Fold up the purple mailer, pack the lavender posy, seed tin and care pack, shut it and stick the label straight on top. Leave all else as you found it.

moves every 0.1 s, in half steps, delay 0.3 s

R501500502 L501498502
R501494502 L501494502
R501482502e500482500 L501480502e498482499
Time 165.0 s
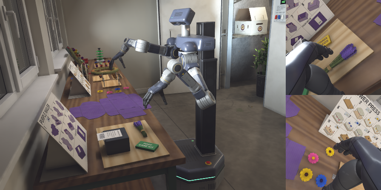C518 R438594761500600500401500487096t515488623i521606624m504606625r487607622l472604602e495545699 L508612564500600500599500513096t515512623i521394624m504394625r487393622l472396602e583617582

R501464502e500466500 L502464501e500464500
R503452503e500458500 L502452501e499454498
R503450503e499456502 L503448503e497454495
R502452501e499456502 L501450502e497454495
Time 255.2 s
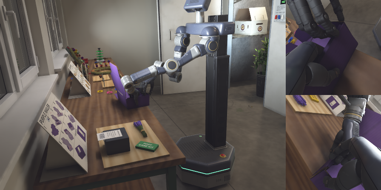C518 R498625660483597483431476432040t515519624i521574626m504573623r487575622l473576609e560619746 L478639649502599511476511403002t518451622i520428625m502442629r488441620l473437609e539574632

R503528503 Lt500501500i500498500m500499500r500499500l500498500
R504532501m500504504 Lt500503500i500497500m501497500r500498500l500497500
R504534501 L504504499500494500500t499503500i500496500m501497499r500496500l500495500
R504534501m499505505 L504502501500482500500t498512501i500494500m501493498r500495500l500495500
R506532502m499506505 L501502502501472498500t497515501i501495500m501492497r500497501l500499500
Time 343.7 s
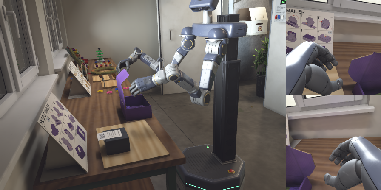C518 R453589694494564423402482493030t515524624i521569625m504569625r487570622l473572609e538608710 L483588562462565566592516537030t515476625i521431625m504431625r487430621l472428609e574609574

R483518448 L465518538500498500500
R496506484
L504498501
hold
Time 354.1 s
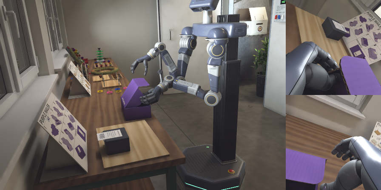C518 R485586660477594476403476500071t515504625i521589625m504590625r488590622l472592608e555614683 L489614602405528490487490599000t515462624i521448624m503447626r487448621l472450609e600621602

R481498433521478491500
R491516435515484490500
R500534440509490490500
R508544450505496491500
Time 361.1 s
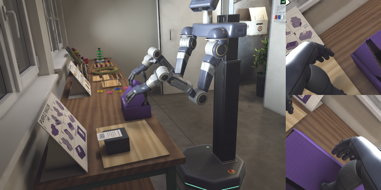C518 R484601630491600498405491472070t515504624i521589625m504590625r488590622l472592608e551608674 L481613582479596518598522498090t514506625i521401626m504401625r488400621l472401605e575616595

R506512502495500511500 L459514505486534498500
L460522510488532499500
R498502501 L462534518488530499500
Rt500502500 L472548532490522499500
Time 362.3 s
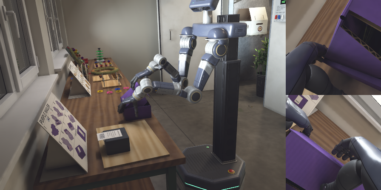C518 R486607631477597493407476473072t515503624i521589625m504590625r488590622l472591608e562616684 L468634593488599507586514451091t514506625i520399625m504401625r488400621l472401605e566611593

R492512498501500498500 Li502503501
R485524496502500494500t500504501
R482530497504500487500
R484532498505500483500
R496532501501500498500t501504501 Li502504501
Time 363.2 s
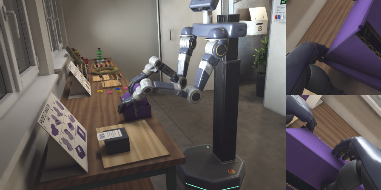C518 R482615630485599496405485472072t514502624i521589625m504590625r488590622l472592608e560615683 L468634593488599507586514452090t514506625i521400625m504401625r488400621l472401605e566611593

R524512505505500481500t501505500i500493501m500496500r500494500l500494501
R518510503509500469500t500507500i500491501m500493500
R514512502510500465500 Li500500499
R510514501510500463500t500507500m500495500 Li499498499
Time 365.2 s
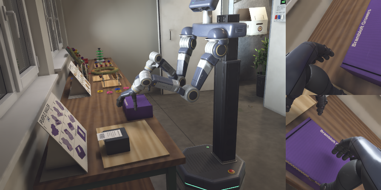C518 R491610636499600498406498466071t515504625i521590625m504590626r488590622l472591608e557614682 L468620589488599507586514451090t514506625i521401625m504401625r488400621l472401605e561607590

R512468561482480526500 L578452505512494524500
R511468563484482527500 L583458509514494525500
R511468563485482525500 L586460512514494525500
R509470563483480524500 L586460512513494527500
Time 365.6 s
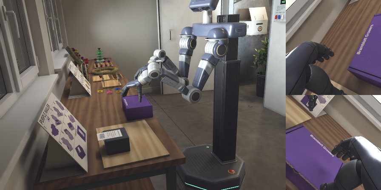C518 R493600651479596482416473453071t515504625i521589626m504590626r488590622l472591608e568620695 L479604588474596513585529455090t514506625i521401625m504401625r488400621l472401605e570612591

R510470561482480526500 L587460510513496527500
R512470561484480527500 L587460510514496525500
R512470561485480525500 L587462510514494525500
R509472557485482523500 L578464509512494524500
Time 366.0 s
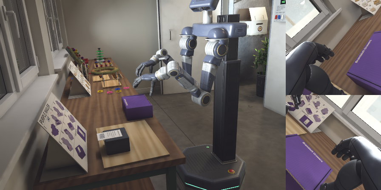C518 R494594662466589468429454447071t515504625i521589626m504590626r488590622l472591608e576621701 L495596590457588519580547462090t514506625i521401625m504401625r488400621l472401605e582618595

R505482533489488516500 L548478507508498515500
R504492509 L516492502503500505500
hold
hold
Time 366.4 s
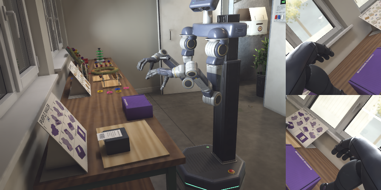C518 R496587675455576453447435445071t515504625i521589626m504590626r488590622l472591608e580621702 L513587592440576525570565470090t514506625i521401625m504401625r488400621l472401605e600621602

hold
hold
hold
R502500499
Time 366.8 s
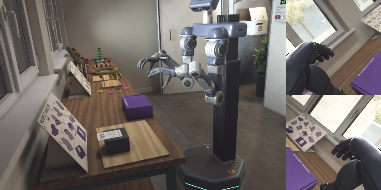C518 R496586676455574451450433445071t515504625i521589626m504590626r488590622l472591608e580621702 L514586593438575526569567471090t514506625i521401625m504401625r488400621l472401605e602621603

hold
hold
hold
B501501502
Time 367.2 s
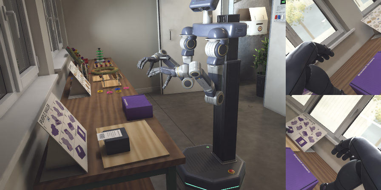C518 R496586676455574451450433445071t515504625i521589626m504590626r488590622l472591608e580621702 L514586593439575526569567471090t514506625i521401625m504401625r488400621l472401605e602621603

B504505510
R502500501 L502500501 B507510521
B511515531
B514520541
B517524550
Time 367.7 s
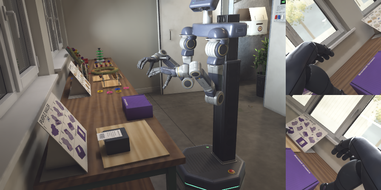C518 R496586674455574450451433445071t515504625i521589626m504590626r488590622l472591608e579621701 L515586591438575525569567472090t514506625i521401625m504401625r488400621l472401605e602621602

B520528558
B522531564
B523534569
B524536574
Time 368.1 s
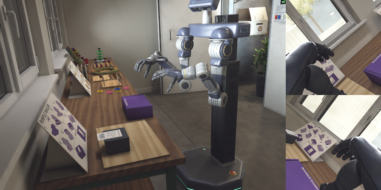C518 R491586651462574445458433439071t515504625i521589626m504590626r488590622l472591608e570621687 L520586570436575517572567481090t514506625i521401625m504401625r488400621l472401605e605621592

B525538577
B525538577
B525538576
B525537575
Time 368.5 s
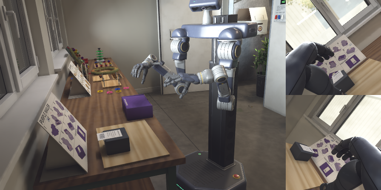C518 R489586608474574438471433431071t515504625i521589626m504590626r488590622l472591608e559621661 L534586536434575503575567496090t514506625i521401625m504401625r488400621l472401605e613621575

B524535572
B522532567
B520529560
B518525552
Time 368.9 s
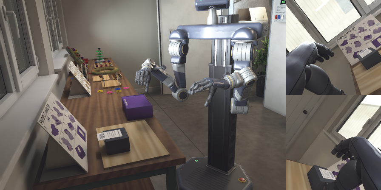C518 R498586561489574434488433427071t515504625i521589626m504590626r488590622l472591608e553621629 L559586502435575488573567514090t514506625i521401625m504401625r488400621l472401605e626621559

B515521544
B512516535
B508511524
B505506514
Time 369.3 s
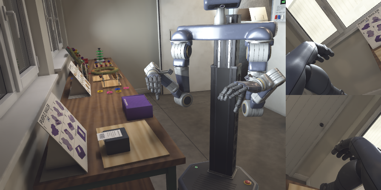C518 R513586526502574433503433426071t515504625i521589626m504590626r488590622l472591608e554621604 L584586479438574476569567528090t514506625i521401625m504401625r488400621l472401605e639621549

hold
hold
hold
hold
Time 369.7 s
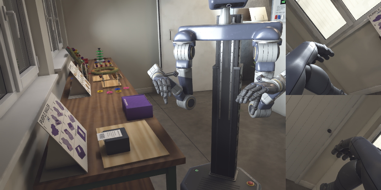C518 R521586512507574434509433426071t515504625i521589626m504590626r488590622l472591608e556621593 L596586472440574471567567533090t514506625i521401625m504401625r488400621l472401605e645621545

hold
hold
R501506502e500506500 L501506502e500506500
R501518502e500520500 L501518502e500520500
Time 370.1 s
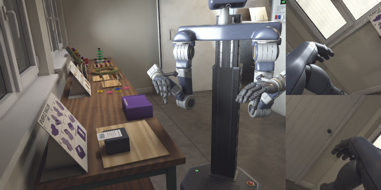C518 R520586513507574434508433426071t515504625i521589626m504590626r488590622l472591608e556621593 L595586472440575470567567533090t514506625i521401625m504401625r488400621l472401605e645621545

R501534502e500534500 L501534502e500534500
R499546502e503542505 L499546502e501542504
R499552502e504542509 L499550502e504542509
R501548502e504540507 L501546502e502540507
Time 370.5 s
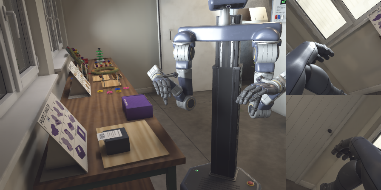C518 R521588513507574433509433426071t515504625i521589626m504590626r488590622l472591608e556623593 L596588472440575470567567533090t514506625i521401625m504401625r488400621l472401605e645623545

R502538501e500540500 L502540501e500540500
R502536501e499540498 L500538500e499540498
R499536502e499540498 L502536501e499540498
R501538502e501540498 L501536502e501540498
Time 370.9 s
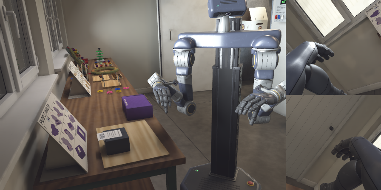C518 R520599513508574434508433426071t515504625i521589626m504590626r488590622l472591608e557632595 L596599472440575471567567533090t514506625i521401625m504401625r488400621l472401605e646632547

R501534502e497540495 L501534502e499540496
R502526501e492540485 L501526502e496540486
hold
hold
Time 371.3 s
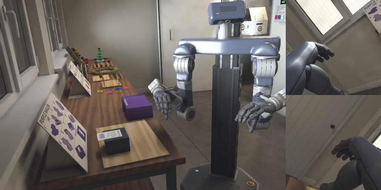C518 R520608513507574433508433426071t515504625i521589626m504590626r488590622l472591608e557641595 L595608472440575471567567533090t514506625i521401625m504401625r488400621l472401605e646641547

R501498502
hold
hold
hold
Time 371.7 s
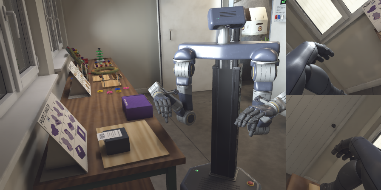C518 R520611513507574434509433426071t515504625i521589626m504590626r488590622l472591608e556646593 L596611472440575470567567533090t514506625i521401625m504401625r488400621l472401605e645646545

Rt500498500i500502500m500494498r500499500
Rt500493500i498508500m500477490r500484497l501492502
Rt500488499i496513499m501462472r501462481l504469499
Rt500487498i495513498m502463460r502454458l507449478
Rt500490498m503478461r502470453l505457454
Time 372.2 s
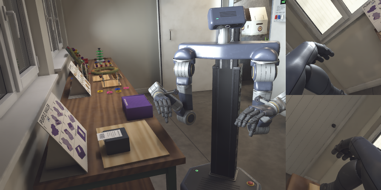C518 R521611513507574434508433426070t515503625i521591626m504586625r488589622l472591609e556646593 L596611472440575470567567533090t514506625i521401625m504401625r488400621l472401605e645646545

Ri498503499r501488466l502480456
Rm500499491r501498485l499500475
Rm500500497l500502492
Rr500500498l500501497
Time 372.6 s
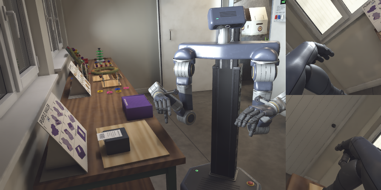C518 R521611513507574434508433426072t515488623i516605624m506544577r490541572l479536569e556646593 L596611472440575471567567533090t514506625i521401625m504401625r488400621l472401605e645646545

Rl501500498
hold
Rr500500499
R486498504498500499500t500513502i500493502l500500499
R455494512496500499500t500518502i500489502
R429490516494500500500t500516501i500488501
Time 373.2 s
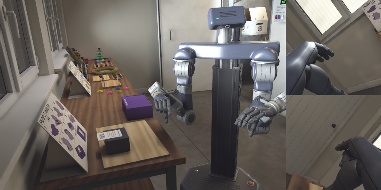C518 R521611513507574434508433426072t515488623i515606624m506544575r490540567l479539560e556646593 L596611472440575470567567533090t514506625i521401625m504401625r488400621l472401605e645646545

R421490515494498500500t500512500i500488500
R422492518494498498500t500512500i500490500
R424490518494500498500t500514500i500489500
R424490518494500500500t500513500i500489500
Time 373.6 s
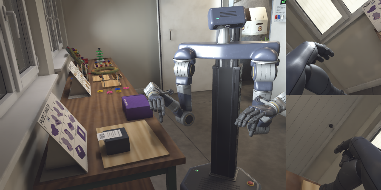C518 R512610515508572431508431428051t515503625i515595626m506544575r490540566l478539560e552646587 L596611472440575470567567533090t514506625i521401625m504401625r488400621l472401605e645646545

R425490516494500500500t500510500i500489500
R425492516494500500500t500507500i500488500
R423496516494500500500t500501499i500495499
R423498516492500498500t501514496i501484496m500500497r500501498l501501498
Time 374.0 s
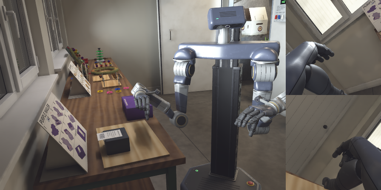C518 R492608518509568428509427432027t515520625i515579626m506544575r490540566l478539560e537641574 L596611472440575470567567533090t514506625i521401625m504401625r488400621l472401605e645646545

R425500516492500498500t500502499i500496499m500500499r500501500l501500500
R425500516494500500500t501512497i501487497m500500498r500501499l500500499
R425502516496500501500t499494502i499505502m500500502r500500501l500500501
R425506516494500500500t500502500i500498500m500500501r500499500l500500499
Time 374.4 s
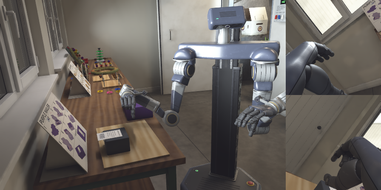C518 R477607521510565424508424436015t515526623i516569624m506544574r490540566l479539559e528637570 L595611472440575470567567533090t514506625i521401625m504401625r488400621l472401605e645646545

R425508516494500500500t499493502i499507502m500500502r500500501l500500501
R425508516494500500500
R425506516494500500500
R430510514494500498500
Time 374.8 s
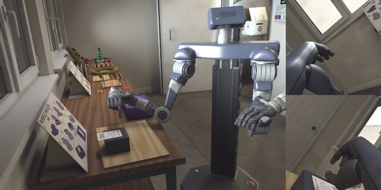C518 R460608525511561421508421440010t515530623i516565624m506544574r490540565l479539559e516630570 L595611472440575470567567533090t514506625i521401625m504401625r488400621l472401605e645646545

R440522508496500499500
R450532501496500501500
R464540494496502501500
R478548488
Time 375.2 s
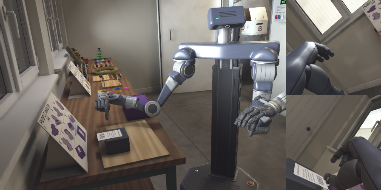C518 R443610528512557418508418444015t515526624i515568625m506544575r490540566l478539560e503621573 L595611472440575470567567533090t514506625i521401625m504401625r488400621l472401605e645646545

R495554482
R503544482
R505522491
R502504499500500500500
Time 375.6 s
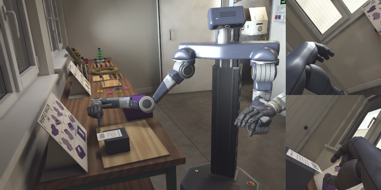C518 R434619526512554417508416446015t515526624i515568625m506544575r490540566l478539560e497616577 L595611472440575470567567533090t514506625i521401625m504401625r488400621l472401605e645646545

hold
hold
R505498481
R509500461
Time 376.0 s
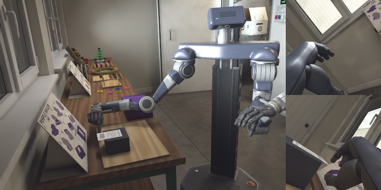C518 R434625524512554417508416446015t515526624i515568625m506544575r490540566l478539560e497617577 L595611472440575470567567533090t514506625i521401625m504401625r488400621l472401605e645646545

R510502457
R508500463
R507498467
R507496469
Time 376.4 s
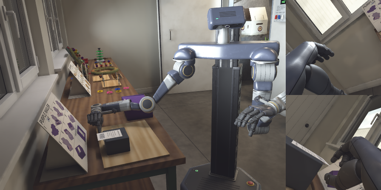C518 R435626520512554417508416446015t515526624i515568625m506544575r490540566l478539560e498617576 L595611472440575470567567533090t514506625i521401625m504401625r488400621l472401605e645646545

R505496481
hold
hold
R501498502
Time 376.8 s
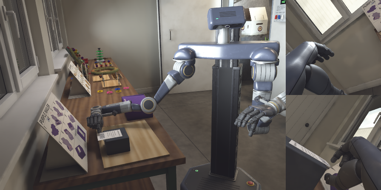C518 R436626511512554417508416446015t515526624i515568625m506544575r490541566l478539560e499616572 L595611472440575470567567533090t514506625i521401625m504401625r488400621l472401605e645646545

hold
Rt500504500i500496500
Rt500505500
Ri500495500
Rt500504500i500495500
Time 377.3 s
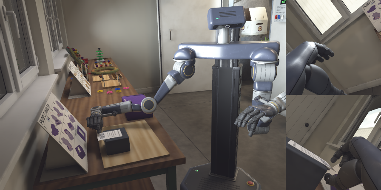C518 R436626511512554417508416446014t515526624i515567625m506544575r490541566l478539560e499616572 L595611472440575470567567533090t514506625i521401625m504401625r488400621l472401605e645646545

Rt500504500i500495500
Ri500495500
Rt500504500i500495500
Rt500504500i501495500
